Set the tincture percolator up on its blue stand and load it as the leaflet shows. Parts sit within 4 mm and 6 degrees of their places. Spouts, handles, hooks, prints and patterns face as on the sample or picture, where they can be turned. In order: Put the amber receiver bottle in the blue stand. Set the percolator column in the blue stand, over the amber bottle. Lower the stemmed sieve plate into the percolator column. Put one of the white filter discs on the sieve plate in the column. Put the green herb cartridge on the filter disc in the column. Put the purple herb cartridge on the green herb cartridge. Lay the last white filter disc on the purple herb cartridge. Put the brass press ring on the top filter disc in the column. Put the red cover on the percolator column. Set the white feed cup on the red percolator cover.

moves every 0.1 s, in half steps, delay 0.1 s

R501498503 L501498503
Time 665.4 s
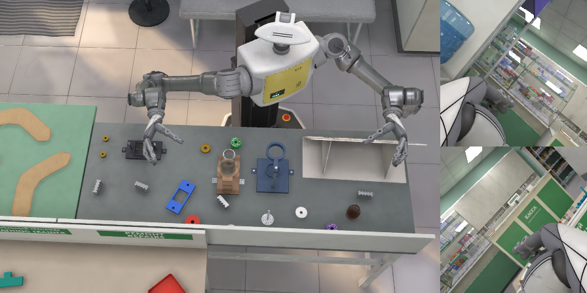C564 R440917453565511425425499434104t509490633i525612635m507613635r489613631e415976566 L627897439429515431434519572103t509510633i525388635m507387635r489387631e681966529

R501494503 L501496503
R501486503e498488499 L501488503e500490500
R502476504e500478500 L502476504e499478502
R502464504e502466501 L501464506e499466502
R501456503e500458500 L501456506e500458500
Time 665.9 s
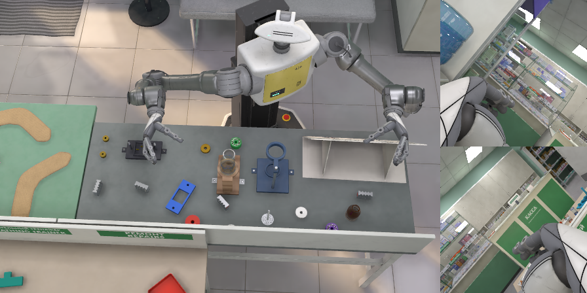C564 R440914453565512425425499434104t509490633i525612635m507613635r489613631e414973566 L627894439429515431434519572103t509510633i525388635m507387635r489387631e681963528

R501446503e495450497 L501446503e499450497
R501444503e495448497 L501444503e500448496
R501446503e497448498 L501446503e501450498
R501448503e498452499 L502448504e500452500
R501450506e500454500 L502452504e500454500
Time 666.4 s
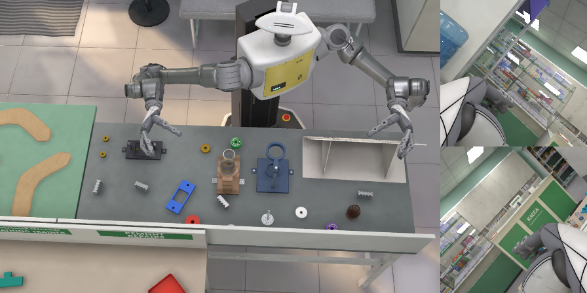C564 R440901453565512425425499434104t509490633i525612635m507613635r489613631e414961566 L627880439429515431434519572103t509510633i525388635m507387635r489387631e681951528

R502452504e500454500 L501454503e500456500
R501454503e500456500 L501454503e500456500
R501452503e498454499 L501452503e500454500
R500456504e500458500 L501456506e500458500
R502456504e500458500 L501456506e500460500
